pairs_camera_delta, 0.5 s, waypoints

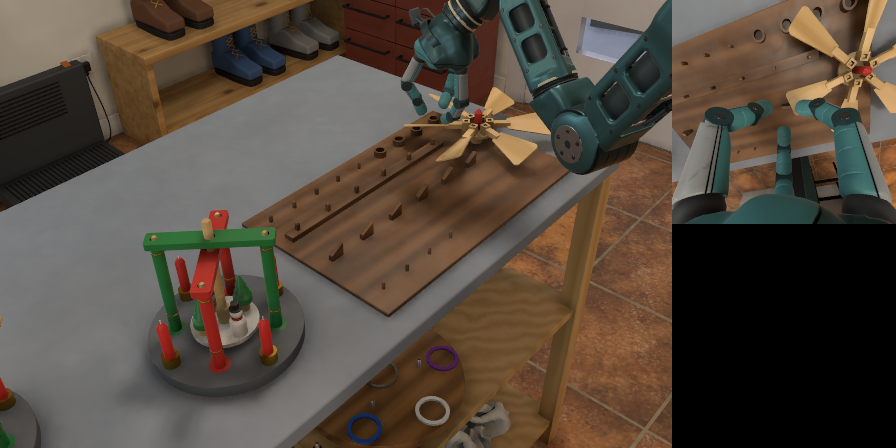R 168 -192 1159, -3 73 69, 100 4 1, 33, tips 0 -25 152, 21 12 152, -21 12 152. Base. Camera 690, -5 -80 -60

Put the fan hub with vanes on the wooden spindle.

position x=+84 y=-31 z=+98 rotation rx=-5.7 ry=+3.4 rz=-3.8 grip=-1 thumb thumb_x=+0 thumb_y=+0 thumb_z=+0 index index_x=+0 index_y=+0 index_z=+0 middle middle_x=+0 middle_y=+0 middle_z=+0 | base forward=+0 left=+0 turn_left=+0.0
